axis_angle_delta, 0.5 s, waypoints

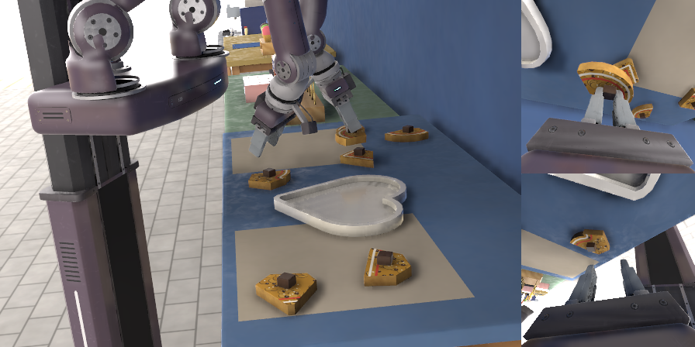R 231 101 115, -48 34 -81, -33 -93 -19, 44. L 373 315 104, 35 21 -91, -49 87 1, 21. Base. Camera 744 -1195 498, -36 88 -31, 93 35 -9

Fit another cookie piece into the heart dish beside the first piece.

right position: -0.7 6.6 -4.9; rotation: -0.86 0.01 -0.52 13.8
left position: 4.1 -5.4 -0.5; rotation: -0.02 -0.01 -1.00 37.6; gripper: 1.9
base: 0.0 0.0 0.0
